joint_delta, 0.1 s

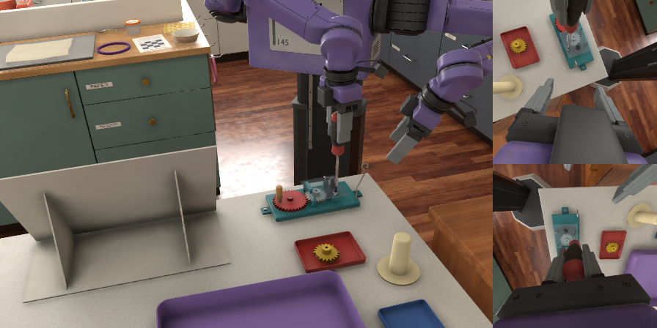R joints 122 -16 65 78 -27 -79 145, 388 172 202, 0 1 -100, 68 73 1, 30. L joints 105 104 70 134 -48 -84 -33, 346 291 167, 6 -49 -87, -99 -12 1, 80. Torso joints 770. Base. Camera 1338 429 730, -76 -39 -52, -43 90 -6

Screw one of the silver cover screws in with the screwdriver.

R449518542496448453307490 L499498497498497504498500 T502 B500500500
